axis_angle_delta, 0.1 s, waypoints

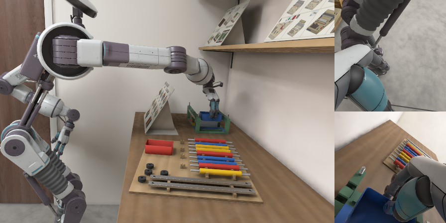R 876 -136 926, -4 -7 -100, -33 -94 8, 0, tips 22 50 153, 34 67 154, 9 67 154. L -4 355 619, -53 33 -78, -1 92 40, 119, tips 21 14 152, 30 -130 154, 6 -130 154. Base. Camera -14 -1360 1280, 42 88 -23, 91 -42 6

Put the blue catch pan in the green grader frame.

right position: 0.0 0.0 -4.7; rotation: -0.73 -0.66 -0.20 1.0; thumb: 0.4 2.8 -1.2; index: -0.3 -1.3 -0.6; middle: -0.1 -1.2 -0.6
left position: 0.1 0.1 0.0; index: 0.0 0.0 0.0; middle: 0.0 0.0 0.0
base: 0.0 0.0 0.0
